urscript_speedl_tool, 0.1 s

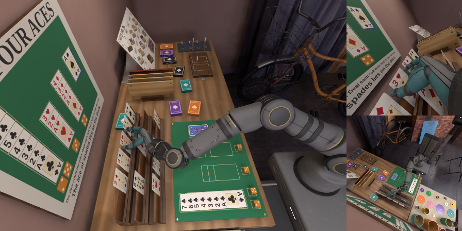R -201 563 363, -98 21 -4, -4 0 100, 40, tips 13 3 105, 12 76 106, 5 36 62. Base. Camera 1524, -3 77 64, 100 4 0

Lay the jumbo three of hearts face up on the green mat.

speedl(in_tool([-0.003, 0.001, 0.043, 0.00, 0.00, 0.00]), a=5)
rq_move(150)
set_thumb([0.000, -0.028, 0.000])
set_index([0.000, 0.038, 0.000])
set_middle([0.000, 0.000, 0.000])
set_base([0.000, 0.000, 0.00])
